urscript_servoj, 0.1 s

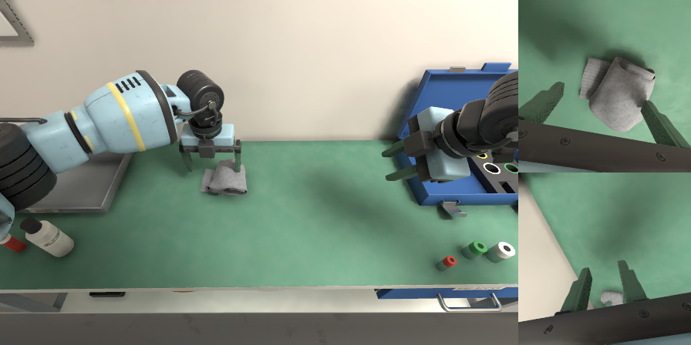R joints 119 67 -105 124 -99 60 -34, 464 -260 1027, 37 25 -90, -92 -1 -38, 38. L joints 94 20 -85 73 -102 87 -127, 557 113 915, 0 1 -100, 0 -100 -1, 110. Torso joints 477. Base. Head 0 50. Camera 140 0 1393, 64 0 -77, 0 -100 0
servoj([2.0729, 1.1709, -1.8318, 2.1563, -1.7350, 1.0484, -0.5943]) # right
rq_move(166) # right
servoj([1.6325, 0.3516, -1.4861, 1.2812, -1.7801, 1.5226, -2.2172]) # left
rq_move(0) # left
set_torso([0.477])
set_base([0.000, 0.000, 0.0000])
set_head([-0.0009, 0.8791])

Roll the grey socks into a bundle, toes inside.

servoj([1.6390, 0.3108, -1.4863, 1.2565, -1.7780, 1.5297, -2.2025]) # left
set_head([0.0017, 0.8784])
